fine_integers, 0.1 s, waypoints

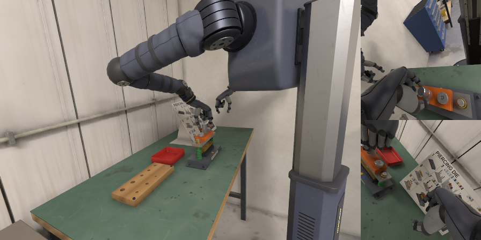R 431 -250 1014, -1 -4 -100, 76 65 -3, 25, tips 15 19 124, 15 75 125, 7 44 74, -10 41 66, -21 39 60. L 352 4 991, 0 0 -100, 48 88 0, 19, tips 15 -23 125, 16 -70 125, 6 -44 74, -10 -40 66, -21 -39 60. Base. Camera -240 598 1206, 78 -59 -21, -62 -78 -8
43103,-25041,101373,13070,28473,-588,2511,1501,1914,12420,1472,7488,12503,662,4362,7393,-962,4069,6591,-2130,3949,5950,35191,385,99132,-7779,-30424,-46,1904,1489,-2307,12461,1552,-7041,12521,584,-4381,7424,-998,-4041,6585,-2103,-3922,5974,0,0,0

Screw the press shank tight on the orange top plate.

43059,-24998,101386,13071,28468,-598,2505,1510,1944,12502,1465,7468,12503,649,4357,7397,-963,4009,6516,-2139,3892,5858,35107,287,99189,-1635,-31373,113,1920,1475,-2319,12461,1539,-7001,12516,574,-4392,7446,-1006,-4045,6506,-2150,-3956,5887,0,5,-2
